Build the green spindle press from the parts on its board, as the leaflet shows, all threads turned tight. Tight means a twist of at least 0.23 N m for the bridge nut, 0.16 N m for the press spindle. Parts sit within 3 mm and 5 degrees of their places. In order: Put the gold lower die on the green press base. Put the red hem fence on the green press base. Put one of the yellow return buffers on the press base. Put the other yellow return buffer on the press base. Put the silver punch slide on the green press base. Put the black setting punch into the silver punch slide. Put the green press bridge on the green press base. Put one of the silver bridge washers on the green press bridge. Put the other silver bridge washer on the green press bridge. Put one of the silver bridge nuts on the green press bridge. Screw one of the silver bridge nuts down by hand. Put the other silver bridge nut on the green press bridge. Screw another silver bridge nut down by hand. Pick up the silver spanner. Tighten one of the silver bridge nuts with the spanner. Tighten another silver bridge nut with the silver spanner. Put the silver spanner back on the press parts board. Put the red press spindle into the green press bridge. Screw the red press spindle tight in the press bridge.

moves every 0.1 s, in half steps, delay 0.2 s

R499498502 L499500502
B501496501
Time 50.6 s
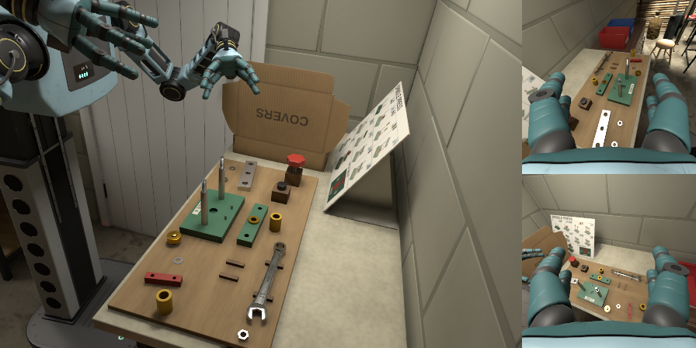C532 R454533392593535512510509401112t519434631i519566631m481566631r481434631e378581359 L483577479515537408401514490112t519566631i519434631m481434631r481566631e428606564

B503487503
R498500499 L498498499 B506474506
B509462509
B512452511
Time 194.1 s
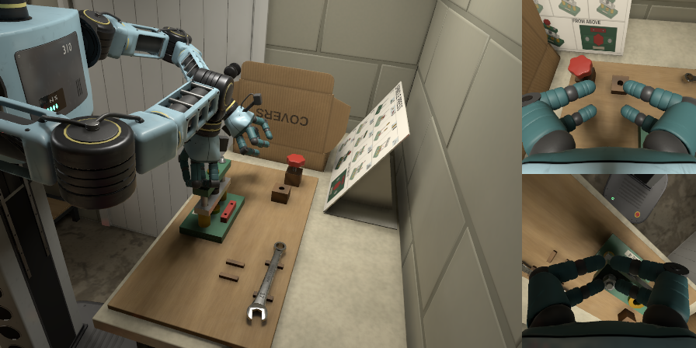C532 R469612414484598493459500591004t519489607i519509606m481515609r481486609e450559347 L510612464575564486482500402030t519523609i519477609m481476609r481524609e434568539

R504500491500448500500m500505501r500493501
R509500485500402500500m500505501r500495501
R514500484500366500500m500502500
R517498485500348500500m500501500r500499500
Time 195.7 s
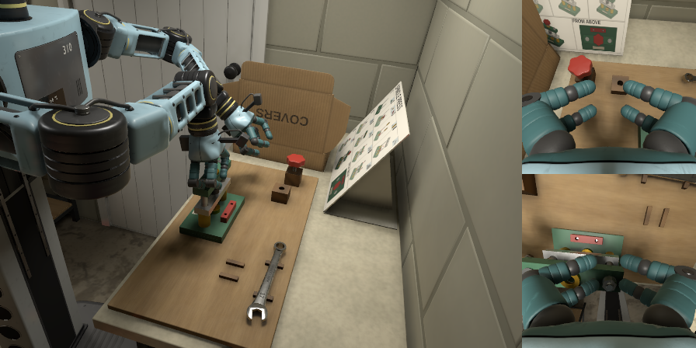C532 R480612416516599499496500400025t519479609i519520609m481521609r481479609e450553344 L510612464575565486482500402030t519523609i519477609m481476609r481524609e434568539

R482500519504338499500
R479500516504340499500
R476500510502340499500
R473500507502338499500
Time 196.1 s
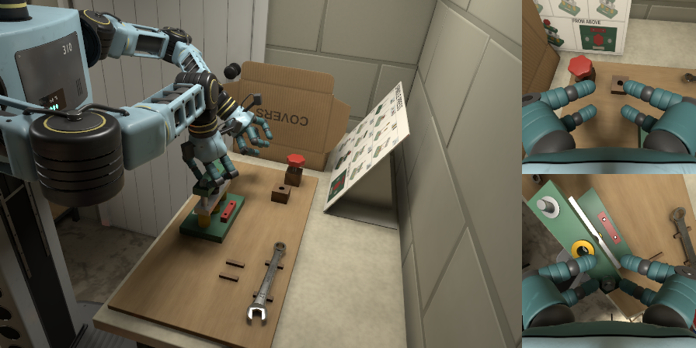C532 R478612420511599512573500432025t519479609i519520609m481521609r481479609e449554341 L510612464575565486482500402030t519523609i519477609m481476609r481524609e434568539

R471498501502338499500
R472498495502338499500
R473498491502338499500
R476500486502346499500
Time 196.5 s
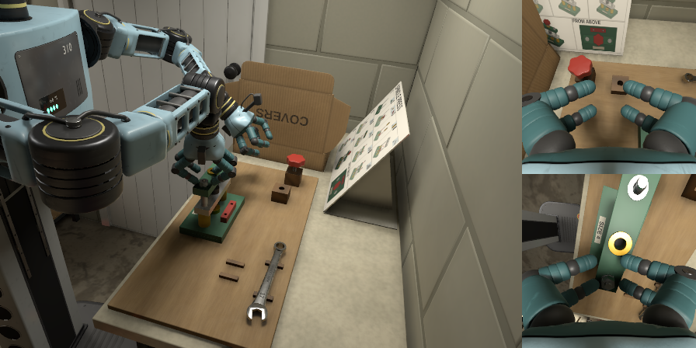C532 R474612421498599517599500512025t519479609i519520609m481521609r481479609e448556340 L510612464575565486482500402030t519523609i519477609m481476609r481524609e434568539

R482500488500386500500
R490500492500434500500
hold
hold
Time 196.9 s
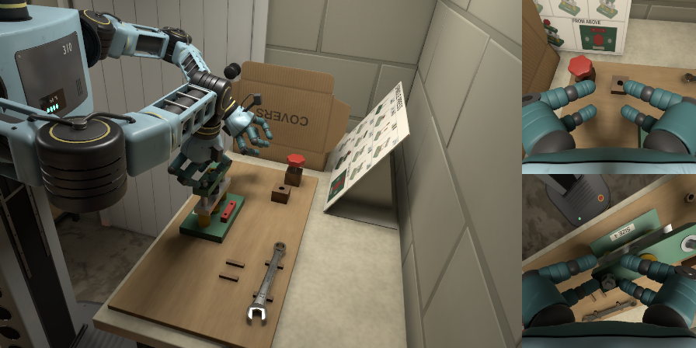C532 R470612420487598511564500577025t519479609i519520609m481521609r481479609e449557342 L510612464575565486482500402030t519523609i519477609m481476609r481524609e434568539

hold
hold
R498498499500502500500t500505500i500495500m500495500r500505500
R498498499500504500500
Rt500505500m500495500r500505500
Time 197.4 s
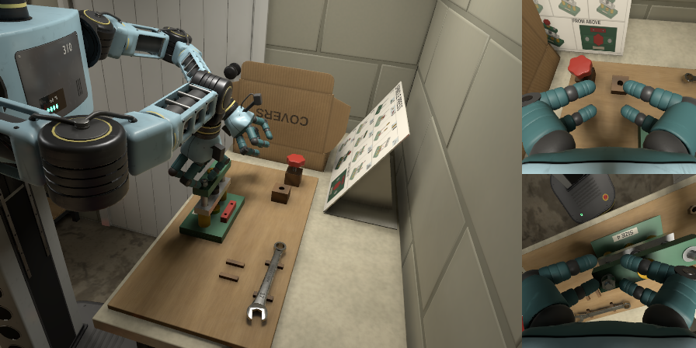C532 R470612420486598510558500581025t519479609i519520609m481521609r481479609e449557343 L510612464575565486482500402030t519523609i519477609m481476609r481524609e434568539

R500498500500512500500t500505500i500495500m500495500r500505500e499496498
R505500505500550500500t500505500i500495500m500495500r500505500
R511500510500594500500t500500499i500499500m500499500r500501499
R517500510500628500500t500500499i500499499m500497498r500503497
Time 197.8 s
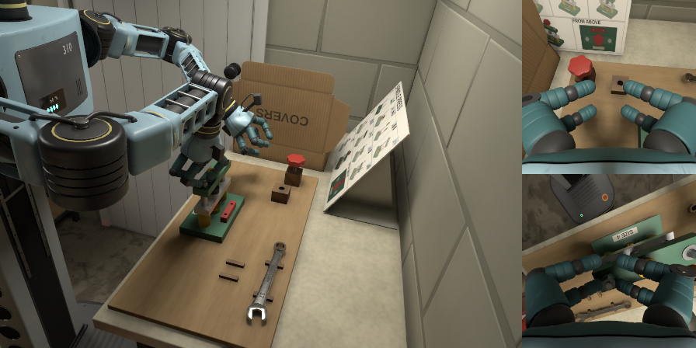C532 R470612420486598510560500580013t519485609i519515609m481515609r481484609e449557343 L510612464575565486482500402030t519523609i519477609m481476609r481524609e434568539

R520500507500644500500t500501498i500497497m500495496r500506495
R524500504500650500500m500494495r500507495e494490485
R525500500502654499500m500495496e498484494
R523498494502654499500e499484496
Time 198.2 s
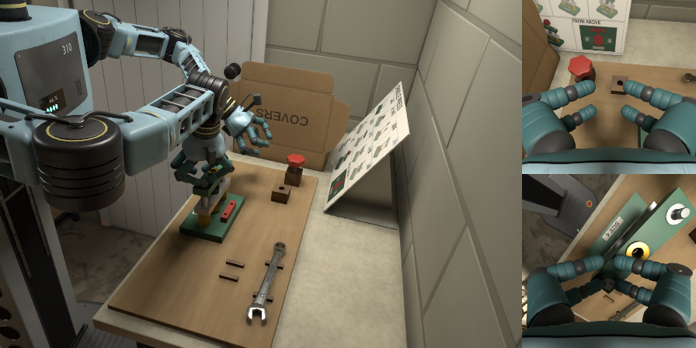C532 R473612421494599516594501535009t519487608i519512608m481514609r481484609e448556341 L509611464575564486482500402030t519523609i519477609m481476609r481524609e434568539

R522498490500654500500
R521498484500654500500
R518498481500654500500
R513498478499654498500
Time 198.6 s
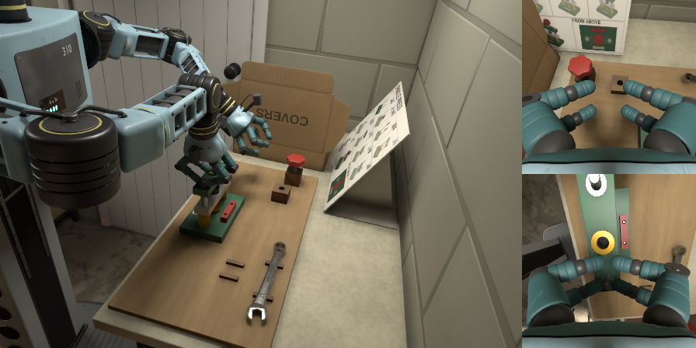C532 R477612421507599515589501455005t519489607i519510606m481514608r481485609e448554340 L509612464575564486482500402030t519523609i519477609m481476609r481524609e434568539

R508498475499654498500
R504500474499654498500
R499500473498654501500
R493500475498654501500
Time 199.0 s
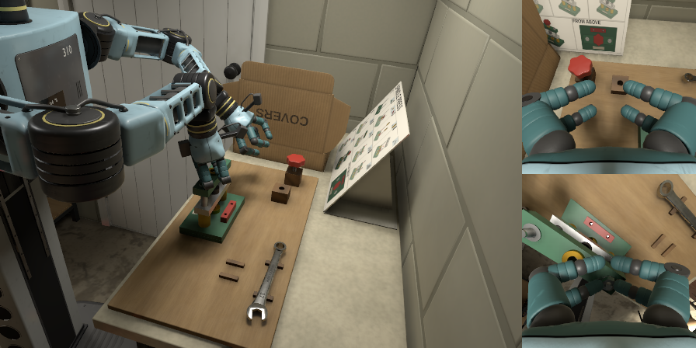C532 R479612418516599505527500404005t519489607i519510606m481513608r481485609e449553342 L509611464575564486482500402030t519523609i519477609m481476609r481524609e434568539

R488498476498654501500
R484500479498654501500
R479500483498654501500
R476500486498656501500
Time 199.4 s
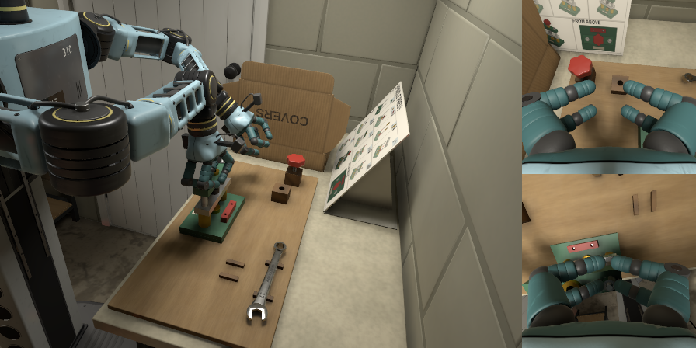C532 R479612414514599491448500415005t519489607i519510606m481514608r481486608e450553345 L509611464575564486482500402030t519523609i519477609m481476609r481524609e434568539

R473500491498656501500
R472500497498656501500r500504498
R474500503499654502500
R475500508501654502500
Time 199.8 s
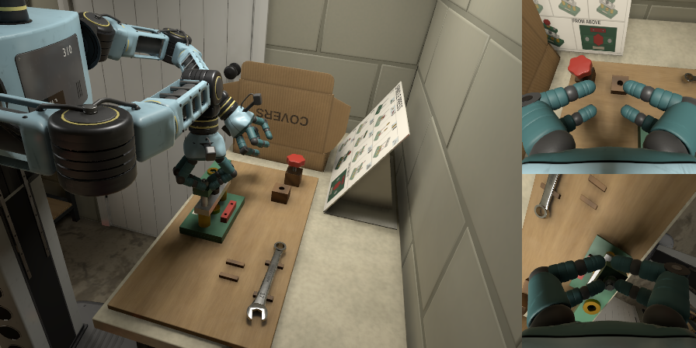C532 R475612411503599484402500481005t519489607i519510606m481515608r481487607e451555347 L509611464575564486482500402030t519523609i519477609m481476609r481524609e434568539

R478500510501646502500
R484502508499610502500i500501500m500495497r500502499
Rt500499501i500502501m500497498r500501500
hold
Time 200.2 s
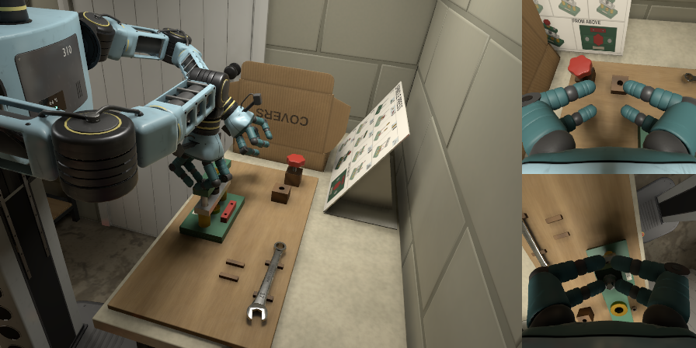C532 R471612412491599487419500559005t519489607i519510606m481515608r481487607e451557347 L509611464575564486482500402030t519523609i519477609m481476609r481524609e434568539

hold
hold
hold
hold
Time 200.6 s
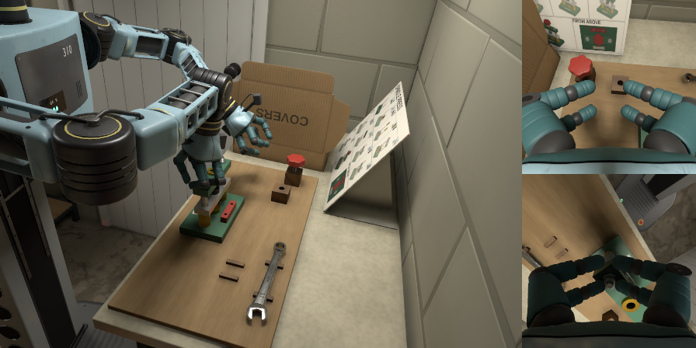C532 R470612413487599489438500579007t519488608i519511606m481515608r481487607e451558347 L509612464575564486482500402030t519523609i519477609m481476609r481524609e434568539

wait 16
R497502497t500499500i500501501m500497499r500500501 L488516503493492512500
Rt500494501i500506502m500502501r500495502 L478532510484480527500
Rt500489502i500512503m500508502r500489503 L457550519473460548500
R497498497t500488503i500514504m500511503r500487504 L441562528466442569500e501498498
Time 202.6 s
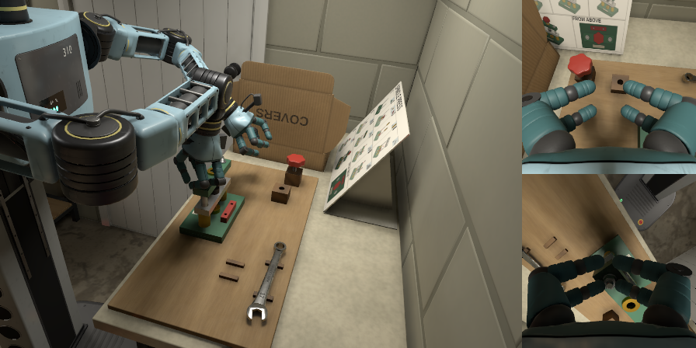C532 R470612413486598489439500579009t519487608i519512607m481515608r481487607e451558347 L509613464574566486483498401030t519523609i519477609m481476609r481524609e434568539

R498486499i500510502m500510502r500490502 L426570534463426582500e506500492
R497468497500498500500 L418574536467416589500e511506487
R502444483501486496500t500498500m500502500 L416576536478408590500e518512483
R511428464503466489500 L418574536485408586500e519520478
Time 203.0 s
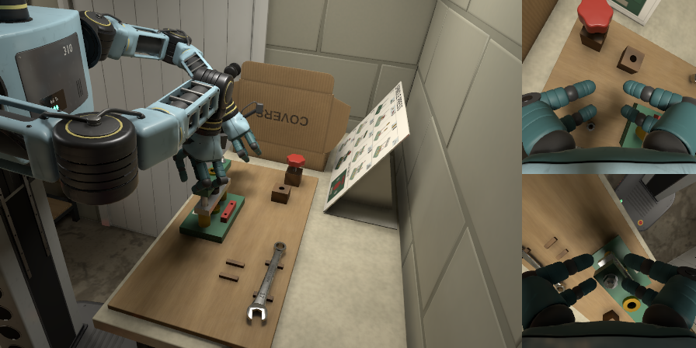C532 R470611413486598489438500579034t519475611i519525610m481525611r481475611e451557347 L500623469550586491518480404030t519523609i519477609m481476609r481524609e434569539

R524434432503436479500 L431568528496420573500
R533452403499408471500 L445558520500438556500
R539476380491388467500 L466538511503462534500
R541496372485380465500 L481522505503480518500
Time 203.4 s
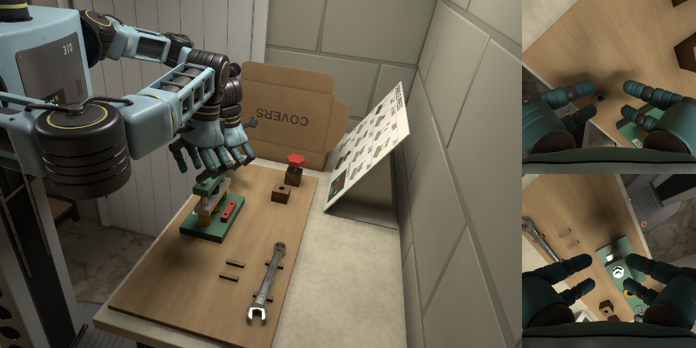C532 R473602407495599489424503565036t519474611i519526610m481526611r481474611e449553343 L488635474511599498566491425030t519523609i519477609m481476609r481524609e436571537

R545510369474376465500
R545520369466378463500
R545526369456378464500
R545530369448382466500
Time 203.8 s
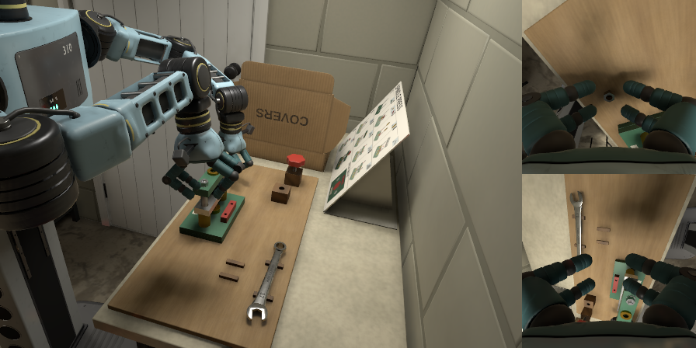C532 R481601387522597487403523506036t519474611i519526610m481526611r481474611e440550326 L484639475500600499575500434030t519523609i519477609m481476609r481524609e437573535

R545532369440386466500
R545534369433390466500
R545534369425396466500
R542532374421404467500
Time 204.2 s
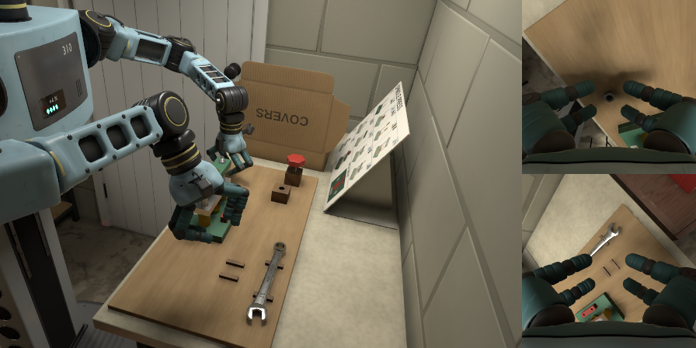C532 R489605367549586485425532442036t519474611i519526610m481526611r481474611e425551311 L484639475500600500575500434030t519523609i519477609m481476609r481524609e437573535

R535530394429422473500
R525526419443442480500
R514518451464464487500
hold
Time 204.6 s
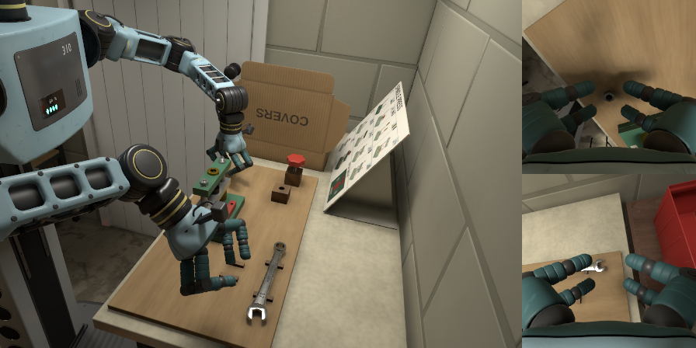C532 R497610349570570484469511406036t519474611i519526610m481526611r481474611e409554303 L484639475500600500575500434030t519523609i519477609m481476609r481524609e437573535

R502504491
hold
L498498501
hold
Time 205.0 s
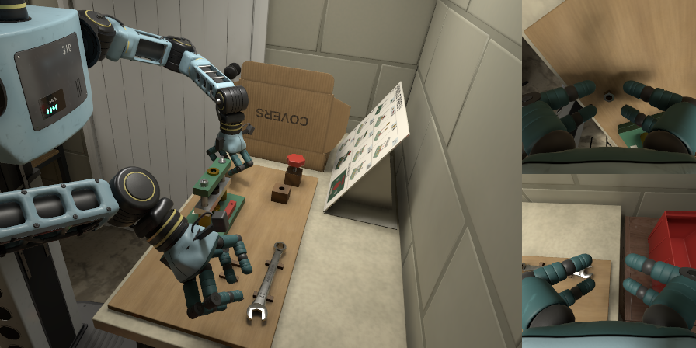C532 R498612344575565485480500402036t519474611i519526610m481526611r481474611e404555301 L484639475500600500575500434030t519523609i519477609m481476609r481524609e437573535

Ri500501501m500500501
Rt500495507i500505507m500505507r500495507
Rt500483516i500518516m500517516r500483516
Rt500470519i500531519m500531519r500469519
Rt500468512i500530514m500530514r500470514
Rt500479505i500524506m500525506r500475506
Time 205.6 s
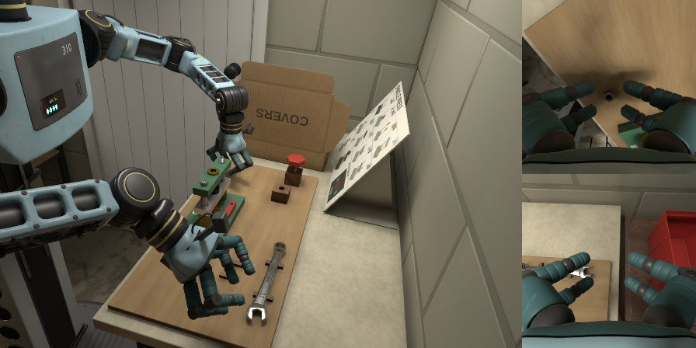C532 R498612344575565485480500402049t519467619i519532617m481532618r481468617e404555301 L484639475500600500575500434030t519523609i519477609m481476609r481524609e437573535

hold
Rt500496500
Rr500498500
Rt500499500 L498500501
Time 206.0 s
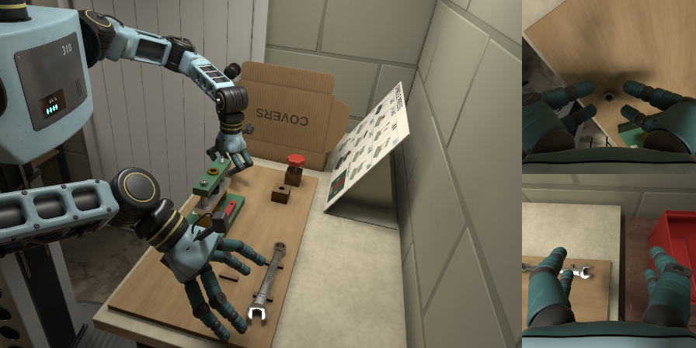C532 R498612344575565485480500402110t519436631i519562631m481562631r481438631e404555301 L484639475500600500575500434030t519523609i519477609m481476609r481524609e437573535

L498506501500498500500t500498499i500503499m500504499r500496499
L499516502500494500500t500498500i500502500m500503500r500497500
L499526502t500497499i500504498m500505498r500496498
L499534502t500500501i500500501m500501500r500500501
L498534501t500500501
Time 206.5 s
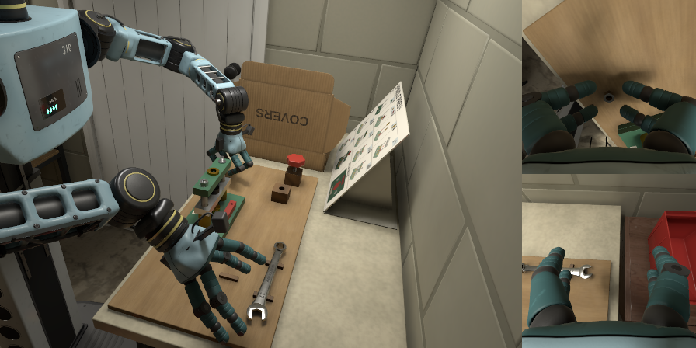C532 R498612344575565485480500402112t519434631i519566631m481566631r481434631e404555301 L484640475500600500576500435027t519522609i519479608m481479609r481521609e437573535

L498528501i500499501m500499501r500501501
L498520501
hold
L498506501
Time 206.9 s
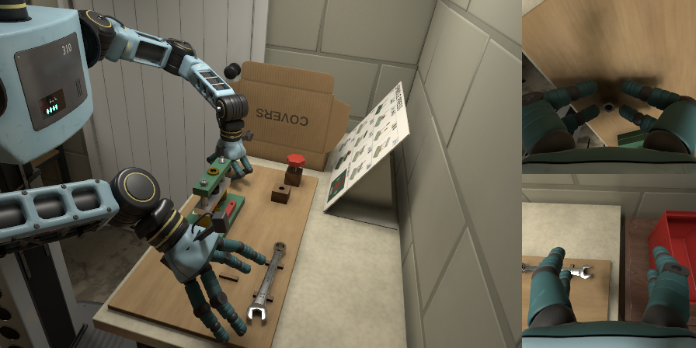C532 R498612344575565485480500402112t519434631i519566631m481566631r481434631e404555301 L484645475500600500577500436026t519521609i519479609m481480609r481521609e437575534

hold
hold
Lt500495500i500505500m500505500r500495500
hold
Lt500495500i500505500m500505500r500495500
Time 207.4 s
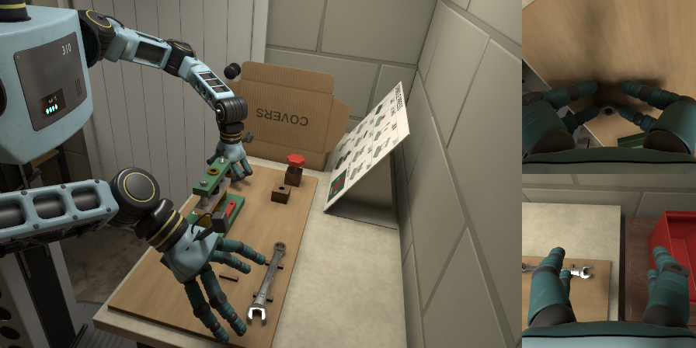C532 R498612344575565485480500402112t519434631i519566631m481566631r481434631e404555301 L484646475500600500577500436026t519521609i519479609m481480609r481521609e437576534

Lt500495500i500505500m500505500r500495500
Lt500495500i500505500m500505500r500495500
Lt500495500i500505500m500500501r500500501
Lt500495500i500505500m500499500r500501500
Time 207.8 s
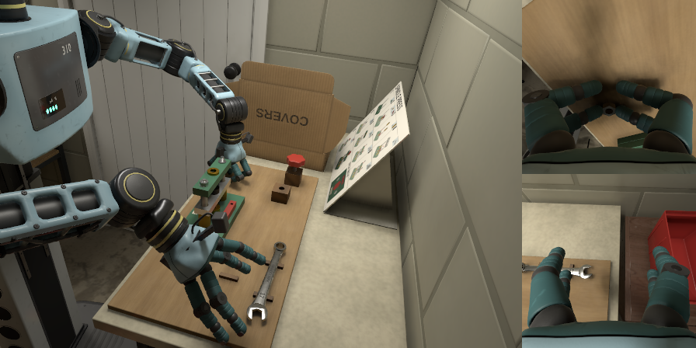C532 R498612344575565485480500402112t519434631i519566631m481566631r481434631e404555301 L484646475500600500577500436013t519514609i519485609m481485609r481515609e437576534

Lt500495500i500505500
Lt500495500i500505500
Lt500495500i500505500
Lt500500499i500500499m500501500r500499500
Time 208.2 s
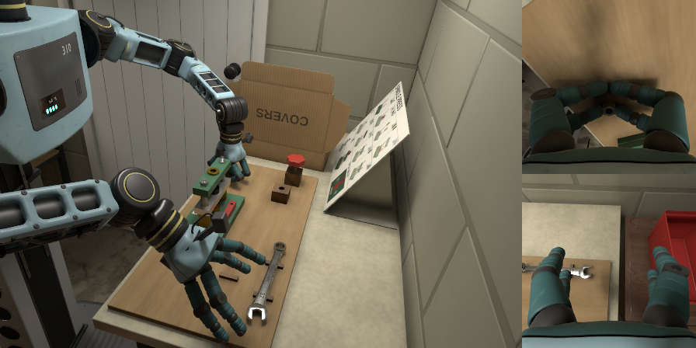C532 R498612344575565485480500402112t519434631i519566631m481566631r481434631e404555301 L484646475500600500577500436001t519508609i519491609m481485609r481516609e437576534

Lt500500498i500502498m500504498r500496498
Lt500499498
Li500503498m500504498r500495498
Lr500496498
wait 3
Lt500500501i500501499m500502499r500498499
hold
Li500501500
L498494501t500499499i500502499m500503499r500497499
L498486501m500504498r500496498
L498476501t500498499
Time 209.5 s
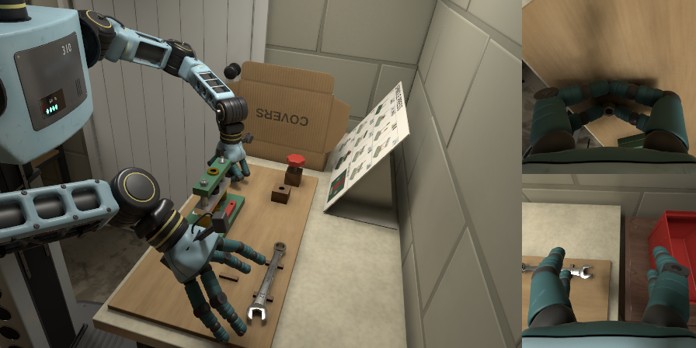C532 R498612344575565485480500402112t519434631i519566631m481566631r481434631e404555301 L484646475500600500577500436000t519507608i519493608m481486608r481515608e437576534

L498466501500498500500
L496442493500484500500
L493416481500462500500t500499499
L489396464500428500500
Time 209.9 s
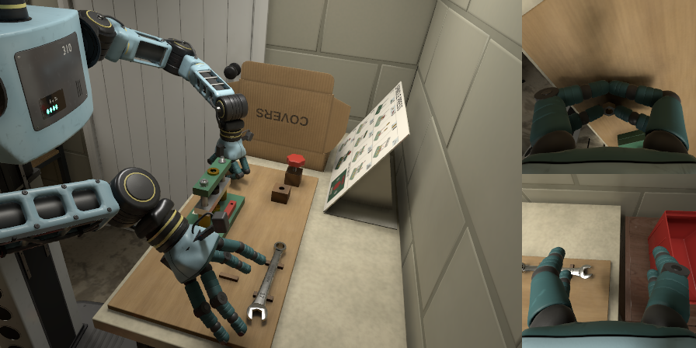C532 R498612344575565485480500402112t519434631i519566631m481566631r481434631e404555301 L484643475500600500577500436000t519506608i519493608m481486608r481515608e437575534

L485386448500398500500
L483380436500376500500t500500499i500501499m500502499r500498499
L482380430501364502500t500499500
L481384428501358502500t500499500e553484449
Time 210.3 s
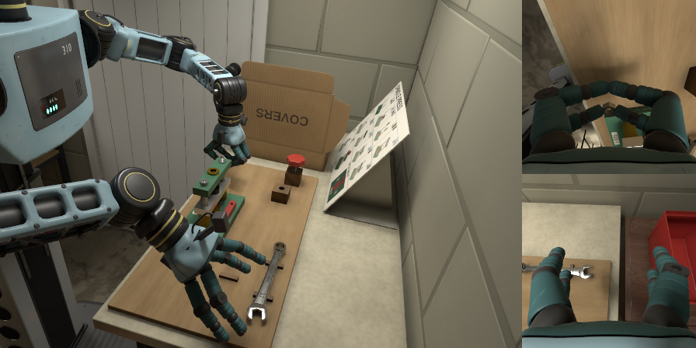C532 R498612344575565485480500402112t519434631i519566631m481566631r481434631e404555301 L483629471500600500592499462000t519506608i519493608m481486608r481515608e439572534

L480394429501358502500e555468449
Re504494501 L480416429501358502500e553458449
L480440429500358500500t500500499e549456448
L480470431500358500500e542472446
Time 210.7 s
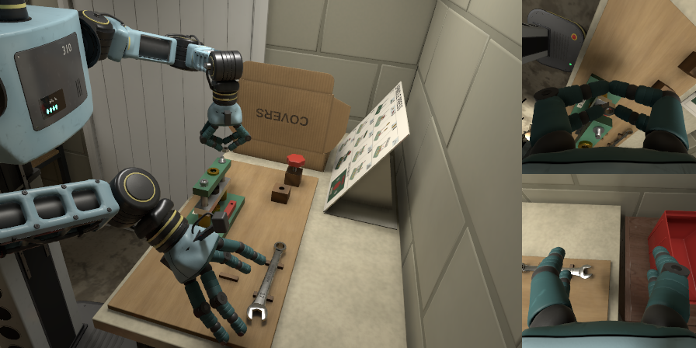C532 R498612344575565485480500402112t519434631i519566631m481566631r481434631e404555301 L481611460500600500594500534000t519506608i519493608m481485609r481515609e446570527

L482496432498362501500e533492450
L484516444498384501500t500499500
L487526458498412501500
L492522475498446501500
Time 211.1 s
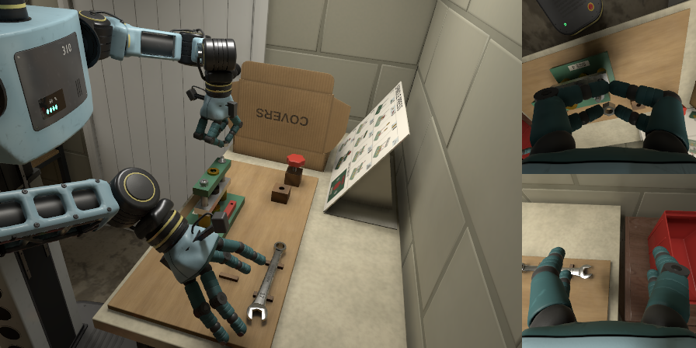C532 R498612344575565485480500402112t519434631i519566631m481566631r481434631e404554301 L478605450500600501553499585000t519507608i519493608m481485609r481515609e453565520

hold
hold
L496500499500496500500
L496500501
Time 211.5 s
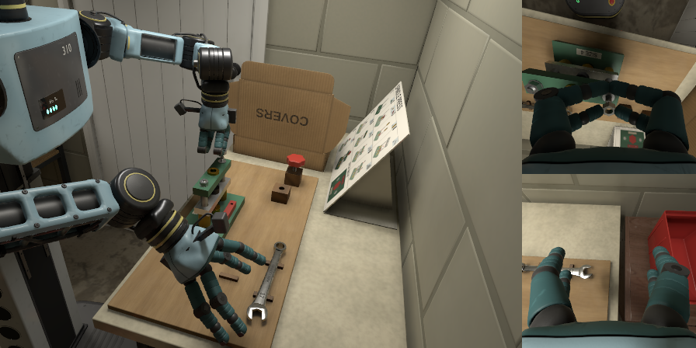C532 R498612344575565485480500402112t519434631i519566631m481566631r481434631e404554301 L477608443500600500509500600000t519506608i519493608m481485609r481515609e455566515

hold
hold
L499502502
L497504503
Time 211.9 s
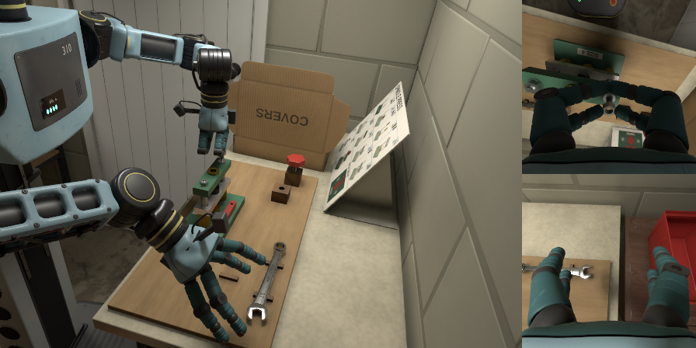C532 R498612344575565485480500402112t519434631i519566631m481566631r481434631e404554301 L477608443500600500506500600000t519506608i519493608m481485609r481515609e455567515

L497508503
L497512503
L499514502
L499512502
L499510502
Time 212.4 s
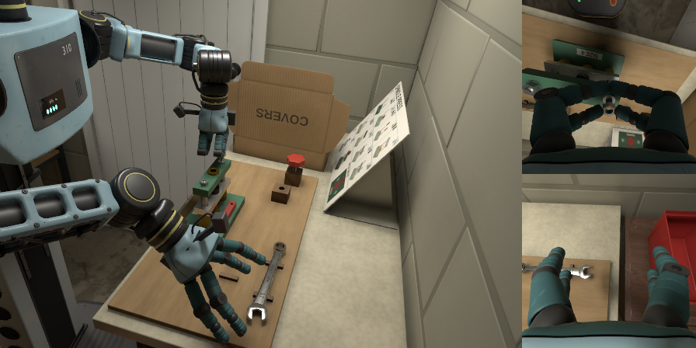C532 R498612344575565485480500402112t519434631i519566631m481566631r481434631e404554301 L476609443500600500506500600000t519506608i519493608m481485609r481515609e455567515

L498508501
L498506501
hold
hold
